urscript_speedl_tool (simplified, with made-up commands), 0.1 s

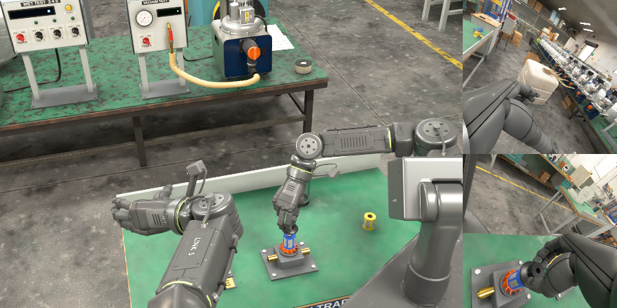R 120 918 999, -2 100 1, -57 0 -82, 21, tips 13 23 104, 20 56 105, 5 56 105, -9 36 47, -18 36 43. L -181 612 747, -27 34 90, 95 -8 32, 81, tips 13 10 103, 18 -89 104, 3 -89 105, -11 -90 102, -24 -88 86. Base. Camera 1058, -2 57 82, 100 3 0

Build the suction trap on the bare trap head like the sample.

right: speedl(in_tool([0.000, 0.003, 0.037, 0.00, 0.00, 0.00]), a=5)
right: rq_move(238)
right: set_thumb([0.000, 0.000, 0.000])
right: set_index([0.000, 0.000, 0.000])
right: set_middle([0.000, 0.000, 0.000])
right: set_ring([0.000, 0.000, 0.000])
right: set_little([0.000, 0.000, 0.000])
left: speedl(in_tool([0.000, 0.000, 0.000, 0.00, 0.00, 0.00]), a=5)
left: rq_move(0)
left: set_thumb([0.000, 0.000, 0.000])
left: set_index([0.000, 0.000, 0.000])
left: set_middle([0.000, 0.000, 0.000])
left: set_ring([0.000, 0.000, 0.000])
left: set_little([0.000, 0.000, 0.000])
set_base([0.000, 0.000, 0.00])
